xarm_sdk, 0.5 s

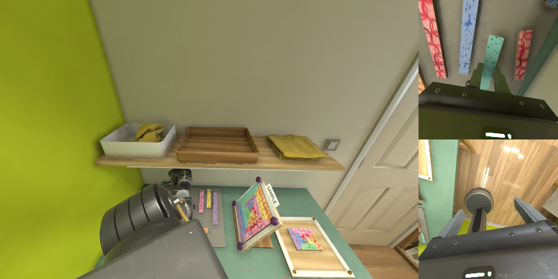R 458 -278 454, 0 0 -100, 0 -100 0, 110. L 238 751 63, 0 1 -100, 56 83 1, 25. Base. Head 61 28. Camera 95 81 850, 43 77 -47, 87 -49 0
right.set_servo_cartesian([458.4, -278.4, 454.0, 179.9, 0.0, 0.0])
right.set_gripper_position(850)
left.set_servo_cartesian([238.3, 750.9, 62.8, 179.4, -0.2, 146.2])
left.set_gripper_position(190)
base.move(0.0, 0.0, 0.0)
head.move(60.9, 28.0)

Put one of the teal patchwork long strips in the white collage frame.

right.set_servo_cartesian([458.0, -278.9, 454.0, 180.0, 0.0, 0.0])
left.set_servo_cartesian([257.8, 651.4, 67.9, 178.7, -2.7, 115.3])
left.set_gripper_position(140)
base.move(-0.2, 0.0, 0.0)
head.move(60.8, 28.1)
